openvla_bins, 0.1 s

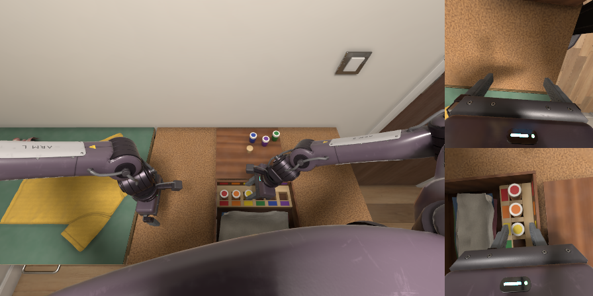R 101 161 760, -43 49 76, 0 -84 54, 44. L -209 187 667, 0 54 84, 0 84 -54, 110. Base. Camera 799, 0 -54 -84

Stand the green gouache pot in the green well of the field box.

132 116 127 128 134 137 103 128 128 128 128 128 128 255 128 128 128
